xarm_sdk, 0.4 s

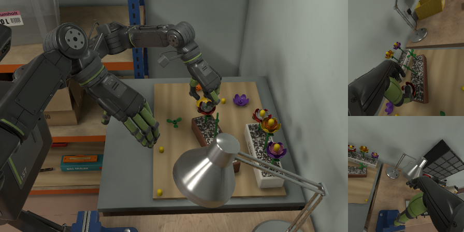R 401 -49 396, 0 0 -100, 97 -25 0, 96, tips 15 -12 123, 21 106 124, 4 106 125, -13 107 122, -28 104 102. L 546 288 175, 0 1 -100, -84 54 0, 15, tips 17 -25 106, 17 -68 108, 6 -44 74, -10 -40 66, -22 -39 59. Base. Camera 567 -610 998, -9 71 -70, 99 13 0
right.set_servo_cartesian([400.9, -49.2, 396.3, 179.8, -0.3, 75.4])
right.set_gripper_position(850)
right.move_thumb(15.0, -12.0, 123.1)
right.move_index(21.1, 105.6, 124.2)
right.move_middle(3.9, 106.3, 125.3)
right.move_ring(-12.5, 106.7, 121.6)
right.move_little(-28.2, 104.4, 102.2)
left.set_servo_cartesian([545.7, 288.4, 175.0, 179.8, 0.7, -123.0])
left.set_gripper_position(135)
left.move_thumb(17.3, -25.5, 106.5)
left.move_index(17.1, -67.9, 108.0)
left.move_middle(6.2, -43.6, 74.3)
left.move_ring(-10.1, -40.0, 66.0)
left.move_little(-21.7, -39.1, 59.2)
base.move(0.0, 0.0, 0.0)

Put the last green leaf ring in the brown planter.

right.set_servo_cartesian([401.1, -49.6, 395.9, 179.8, -0.3, 75.4])
left.set_servo_cartesian([486.1, 347.7, 129.3, 179.7, -0.1, -129.0])
left.move_thumb(17.3, -25.4, 106.5)
left.move_index(16.9, -68.0, 108.0)
left.move_middle(6.2, -43.6, 74.4)
left.move_ring(-10.2, -40.1, 66.0)
left.move_little(-21.5, -39.0, 59.3)
